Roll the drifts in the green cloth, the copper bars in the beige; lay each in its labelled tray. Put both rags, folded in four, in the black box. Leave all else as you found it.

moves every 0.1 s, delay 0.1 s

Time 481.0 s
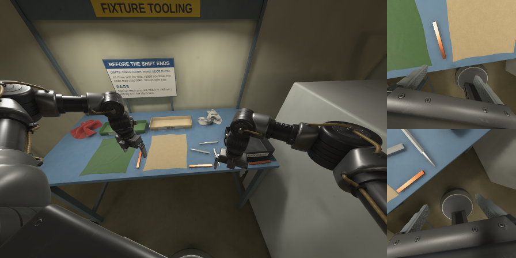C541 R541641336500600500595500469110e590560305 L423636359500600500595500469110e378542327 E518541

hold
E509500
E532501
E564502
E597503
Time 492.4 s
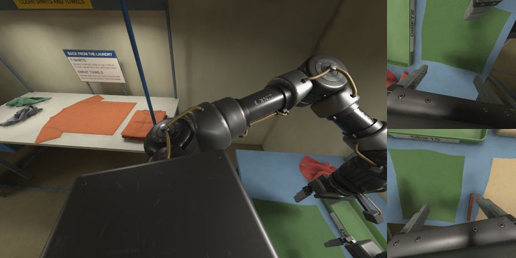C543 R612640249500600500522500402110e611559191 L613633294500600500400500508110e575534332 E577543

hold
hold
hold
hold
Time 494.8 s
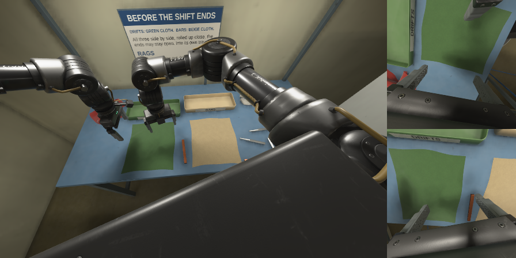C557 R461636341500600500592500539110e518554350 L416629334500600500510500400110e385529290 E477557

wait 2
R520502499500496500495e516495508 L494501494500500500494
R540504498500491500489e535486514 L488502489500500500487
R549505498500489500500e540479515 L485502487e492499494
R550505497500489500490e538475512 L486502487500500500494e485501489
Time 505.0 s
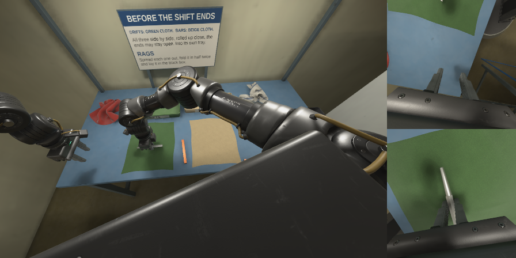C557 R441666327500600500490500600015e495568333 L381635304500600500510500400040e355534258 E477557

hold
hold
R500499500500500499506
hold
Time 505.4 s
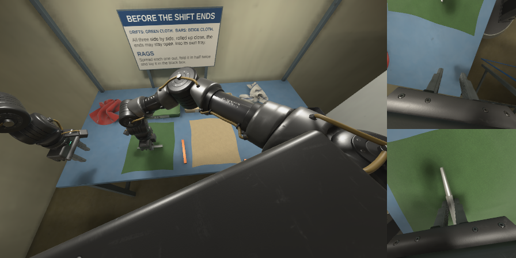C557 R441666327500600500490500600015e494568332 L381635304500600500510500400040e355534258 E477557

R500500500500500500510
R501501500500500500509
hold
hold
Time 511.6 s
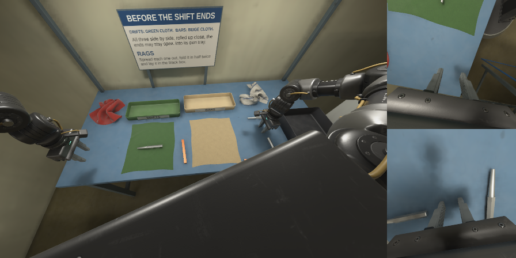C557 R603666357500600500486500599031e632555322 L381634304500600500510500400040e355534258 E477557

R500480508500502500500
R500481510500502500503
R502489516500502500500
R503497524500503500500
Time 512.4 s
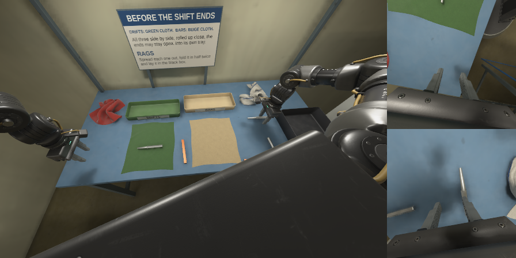C557 R605658373500600500494500600050e626554329 L381634304500600500510500400040e355534258 E477557

R502503516
R501507506
R501509500
R500510500
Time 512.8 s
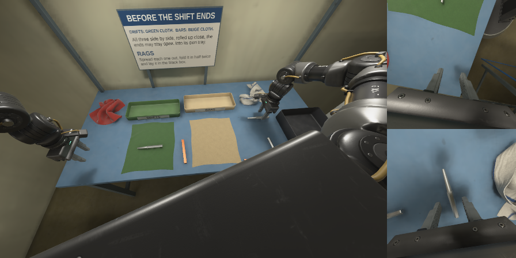C557 R605659379500600500497500600050e624555332 L381634304500600500510500400040e355534258 E477557

R500510500
R500510500
R500511500
R500511500
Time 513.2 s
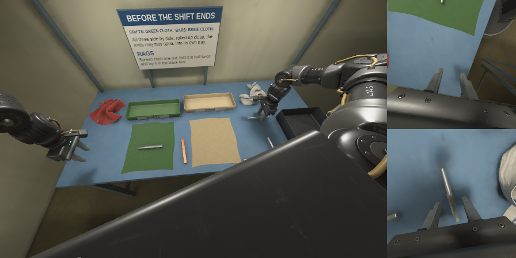C557 R605664379500600500497500600050e622557333 L381634304500600500510500400040e355534258 E477557

hold
R500502500
hold
hold
R500500499500500500488
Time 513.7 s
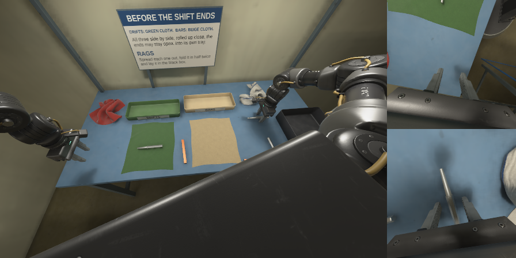C557 R606666379500600501497499600050e622558333 L381634304500600500510500400040e355534258 E477557

hold
hold
hold
R500500500500500500487
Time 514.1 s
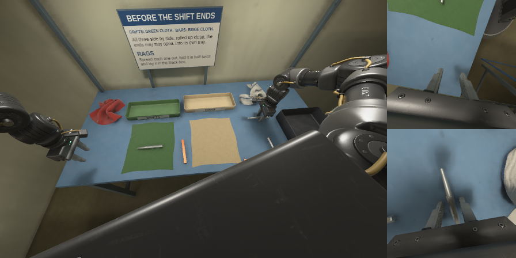C557 R606666379500600500497500600038e622558333 L381634304500600500510500400040e355534258 E477557

hold
hold
hold
R500501500500500500488
hold
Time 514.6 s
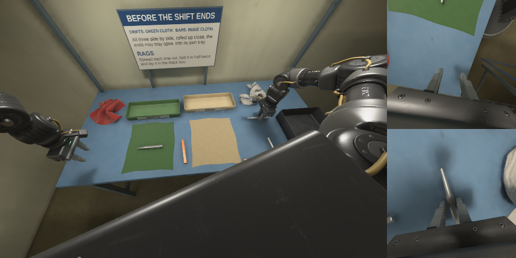C557 R606666379500600501497499600018e622558333 L381634304500600500510500400040e355534258 E477557

hold
hold
R500501500499500500492
R500501500500500500492
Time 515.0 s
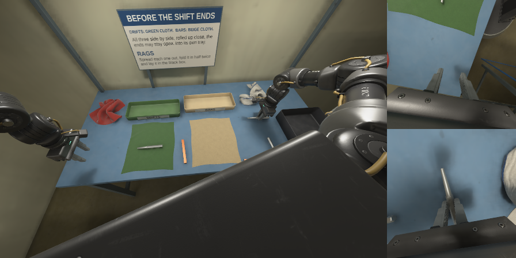C557 R606666379500600500497500600015e622558333 L381634304500600500510500400040e355534258 E477557

R500501500500500500492
hold
hold
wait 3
R498492498
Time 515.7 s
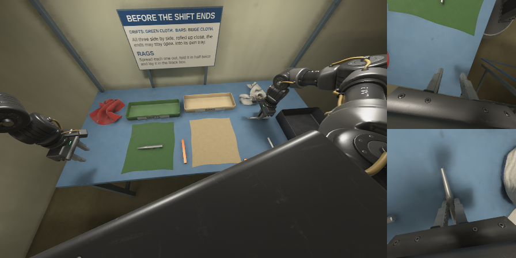C557 R606666379500600500497500600015e622558333 L381634304500600500510500400040e355534258 E477557

R495484497
R494480497
R491480495e504487498
R479483488e503489499
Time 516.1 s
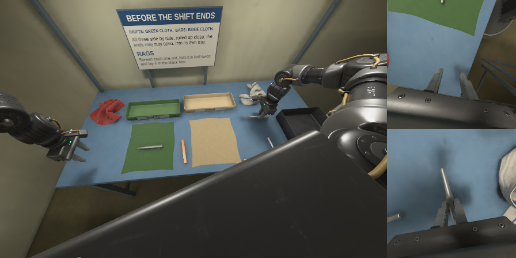C557 R604660378500600500497500600015e624554331 L381634304500600500510500400040e355534258 E477557

R465486482
R458488478500499500500
R456488477
R456489477499499500500
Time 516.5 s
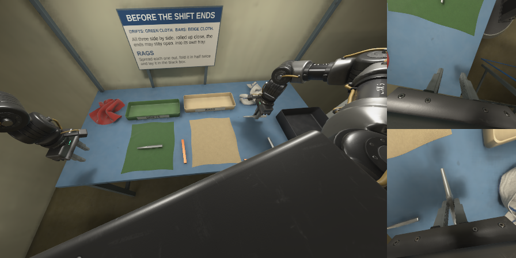C557 R589653370500600501497499600015e624552332 L381634304500600500510500400040e355533258 E477557

R456489478499499500500
R455493479
R454498482500499500500e476500520
R453501483e470501523
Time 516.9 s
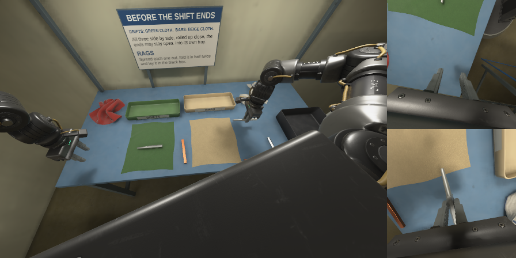C557 R570650361500600500496500600015e616551339 L381634304500600500510500400040e355533258 E477557

R452501483e466501524
R452501483e465502523
R452500483500499501500e459503522
R453501483
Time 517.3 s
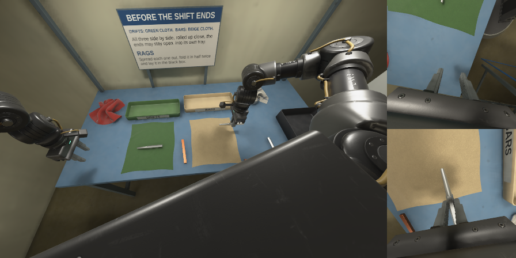C557 R550650354500600500495500600015e600552348 L381634304500600500510500400040e355533258 E477557

R453501483500499500500
R453501483
R451500483
R452500483500499501500e450502512
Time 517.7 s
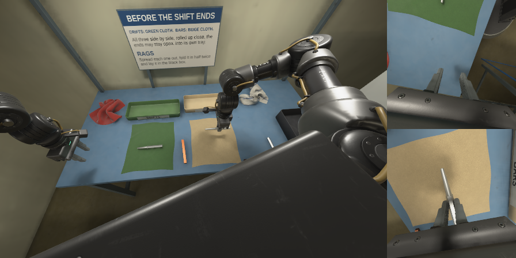C557 R530651346501600500494500600015e580555356 L381634304500600500510500400040e355534258 E477557

R453500483
R453500483499499500500
R453500483
R453501483500499500500e446502499
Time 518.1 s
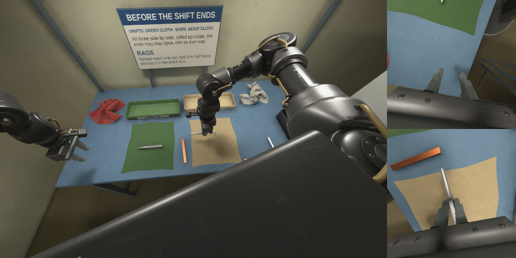C557 R509650339500600500492500600015e558556359 L381634304500600500510500400040e355533258 E477557

R453501483e442491496
R452500483e444492493
R452500482e448498490
R453500482500499501500e452504487
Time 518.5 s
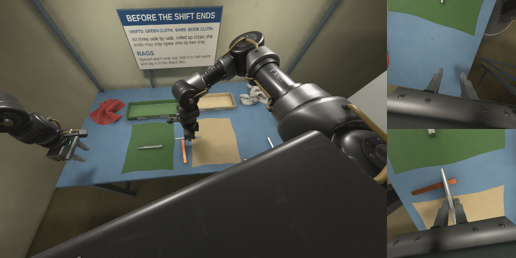C557 R489651332500600500492500600015e534555356 L381634304500600500510500400040e355534258 E477557

R453500483e454502485
R453500484
R455501484
R462504487500499500500
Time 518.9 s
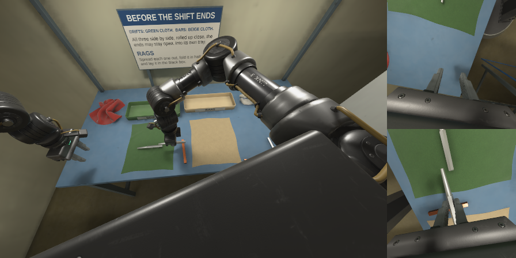C557 R469651325500600500491500600015e515556349 L381634304500600500510500400040e355533258 E477557

R469506491
R473508494
R474508495
R474508495
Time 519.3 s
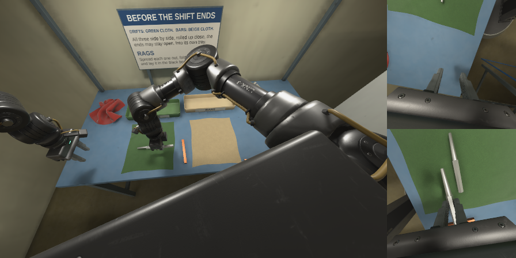C557 R455654321500600500490500599015e504559342 L381634304500600500510500400040e355533258 E477557

R475507494
R480507496
R485507498
R488507499
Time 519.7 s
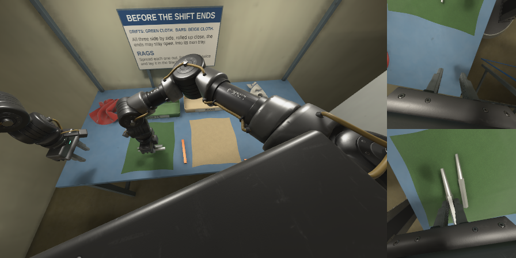C557 R446657319500600500490500599015e497562336 L381634304500600500510500400040e356533258 E477557

R490507499
R494508500
R498508500
R500509500
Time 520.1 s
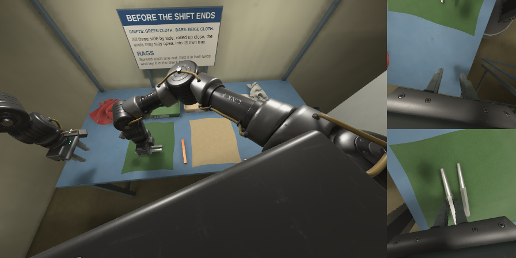C557 R442661319500600500490500599015e494564333 L381634304500600500510500400040e355533258 E477557

R501509500
R501509500
R500508500
R500505500
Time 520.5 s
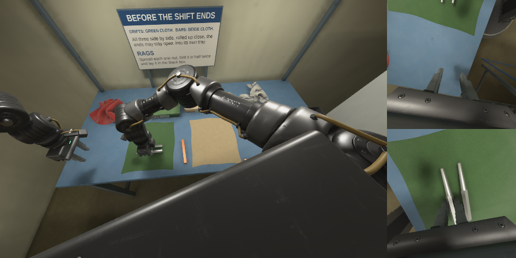C557 R442664319500600500490500599015e494567332 L381634304500600500510500400040e355533258 E477557

hold
hold
R501500500500500500505
hold
